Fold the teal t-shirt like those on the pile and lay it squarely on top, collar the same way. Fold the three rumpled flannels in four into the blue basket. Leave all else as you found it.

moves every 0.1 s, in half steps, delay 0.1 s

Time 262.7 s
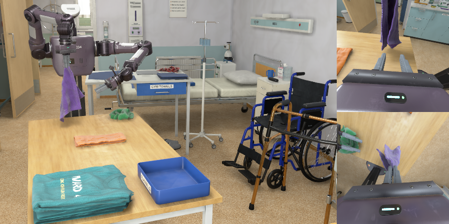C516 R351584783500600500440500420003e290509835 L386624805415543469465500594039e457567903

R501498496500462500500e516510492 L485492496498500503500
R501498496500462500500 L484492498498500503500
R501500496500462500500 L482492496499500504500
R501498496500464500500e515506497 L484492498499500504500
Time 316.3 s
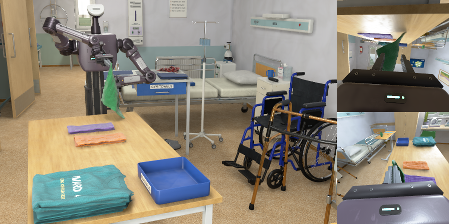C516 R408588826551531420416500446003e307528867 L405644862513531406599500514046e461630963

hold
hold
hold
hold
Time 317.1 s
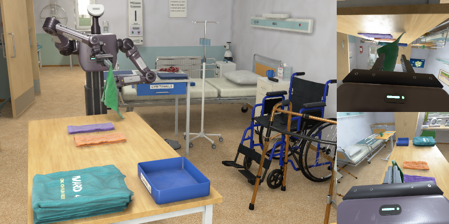C516 R408588826551531420416500446003e307528867 L405644862513531406599500514046e461630963

hold
hold
hold
hold
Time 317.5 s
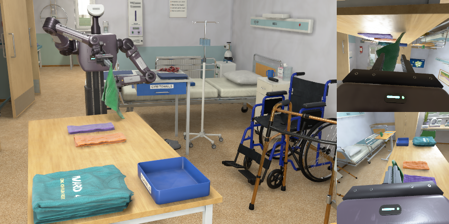C516 R408588826551531420416500446003e307528867 L405644862513531406599500514046e461630963

hold
hold
hold
hold
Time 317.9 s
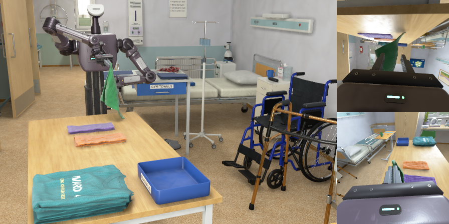C516 R408588826551531420416500446003e307528867 L405644862513531406599500514046e461630963

hold
hold
hold
hold
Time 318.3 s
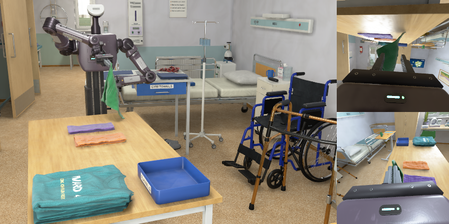C516 R408588826551531420416500446003e307528867 L405644862513531406599500514046e461630963

hold
hold
hold
hold
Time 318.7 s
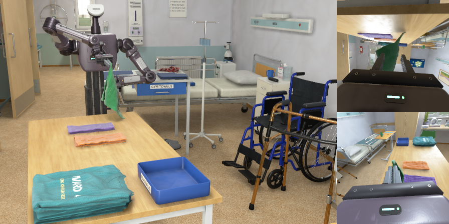C516 R408588826551531420416500446003e307528867 L405644862513531406599500514046e461630963

hold
hold
hold
hold
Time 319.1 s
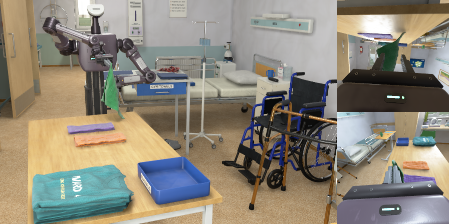C516 R408588826551531420416500446003e307528867 L405644862513531406599500514046e461630963

hold
hold
hold
hold
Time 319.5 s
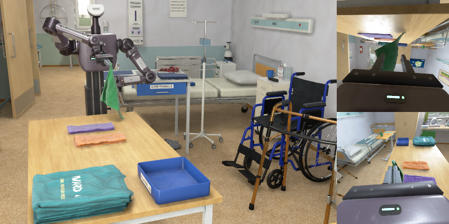C516 R408588826551531420416500446003e307528867 L405644862513531406599500514046e461630963

hold
hold
hold
hold
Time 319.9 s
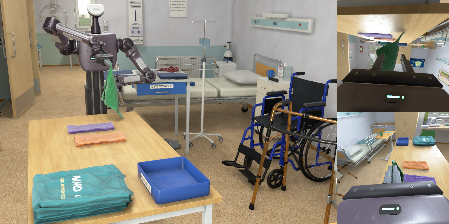C516 R408588826551531420416500446003e307528867 L405644862513531406599500514046e461630963

hold
hold
hold
hold
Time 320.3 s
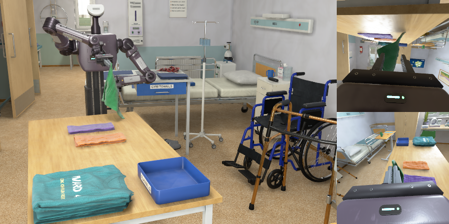C516 R408588826551531420416500446003e307528867 L405644862513531406599500514046e461630963

hold
hold
hold
hold
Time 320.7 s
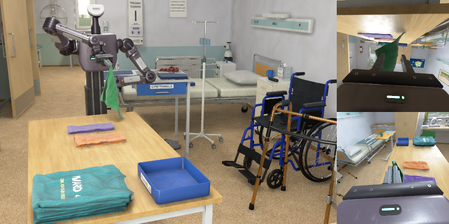C516 R408588826551531420416500446003e307528867 L405644862513531406599500514046e461630963

hold
hold
hold
hold
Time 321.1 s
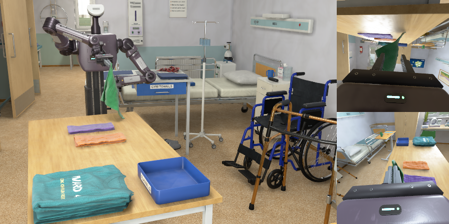C516 R408588826551531420416500446003e307528867 L405644862513531406599500514046e461630963

hold
hold
hold
hold
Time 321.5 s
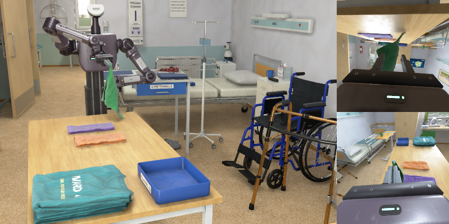C516 R408588826551531420416500446003e307528867 L405644862513531406599500514046e461630963

hold
hold
hold
hold
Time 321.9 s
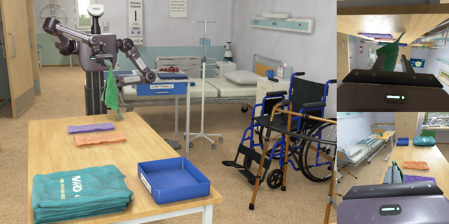C516 R408588826551531420416500446003e307528867 L405644862513531406599500514046e461630963

hold
hold
hold
hold
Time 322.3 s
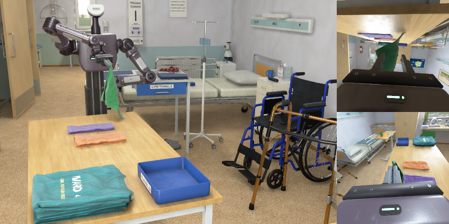C516 R408588826551531420416500446003e307528867 L405644862513531406599500514046e461630963

hold
hold
hold
hold
